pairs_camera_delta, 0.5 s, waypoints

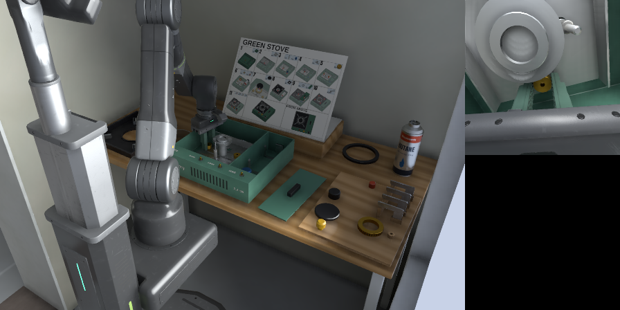R -87 -37 1506, 1 84 55, -71 39 -59, 23. Base. Camera 829, -1 -84 -55

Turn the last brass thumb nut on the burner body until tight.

position x=+0 y=-1 z=+0 rotation rx=+0.2 ry=+24.3 rz=+15.9 grip=+15 | base forward=+0 left=+0 turn_left=+0.0
